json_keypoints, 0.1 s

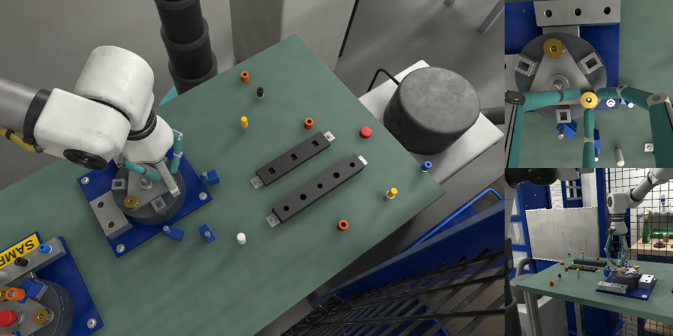R 309 -452 89, 0 0 -100, 85 53 0, 26, tips 0 -20 198, 16 9 198, -18 10 199. Base. Camera 593 -598 742, -21 35 -91, 86 51 -1
{"arm": {"points": [309.4, -452.2, 209.4, 289.2, -464.3, 89.4, 328.5, -439.8, 89.3], "thumb": [0.0, -19.9, 198.2], "index": [15.6, 9.3, 198.0], "middle": [-17.7, 10.3, 199.4]}, "base": [0.0, 0.0, 0.000]}

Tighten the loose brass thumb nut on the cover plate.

{"arm": {"points": [310.0, -452.0, 209.9, 288.4, -465.2, 90.0, 330.8, -438.6, 89.8], "thumb": [0.0, -21.9, 199.2], "index": [18.7, 10.4, 199.0], "middle": [-19.7, 11.3, 199.4]}}
